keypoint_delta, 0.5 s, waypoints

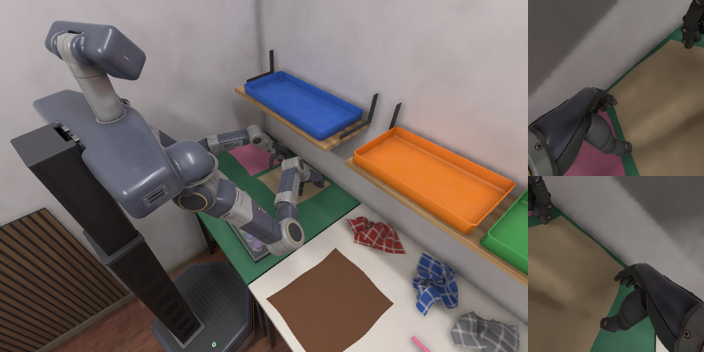R 147 873 812, 0 100 0, 78 0 62, 79, tips 15 0 124, 21 93 126, 4 94 125, -13 94 122, -27 92 108. L 25 873 989, -1 100 0, -85 -1 -52, 79, tips 15 0 124, 21 -94 125, 4 -93 125, -13 -94 122, -27 -92 108. Base. Camera 915, -4 69 72, 100 6 0

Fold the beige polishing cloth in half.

R502526500505500503498500498t500500500i500500500m500500500r500500500l499503499 L504527500496500497504500502t500499500i500500500m500500500r500500500l499497499 B500500500
